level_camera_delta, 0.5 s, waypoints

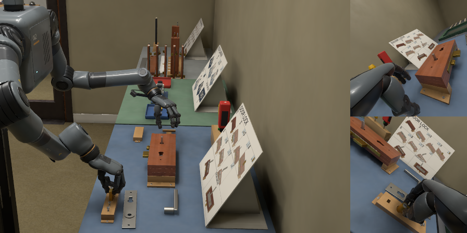R -188 766 1287, 0 100 1, 100 0 0, 7, tips 16 35 124, 25 59 125, 6 57 124, -13 40 61. L -15 737 1773, 17 93 -32, -75 33 57, 64, tips 17 -6 124, 27 -87 125, 6 -87 124, -13 -40 67. Base. Camera 826, 1 37 93, 100 -3 0

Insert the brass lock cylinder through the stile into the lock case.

R511471506500500500493t502514495i499493497m500495497r500501497 L500500500500500500501t500500500i500500500m500500500r500500500 B500500500
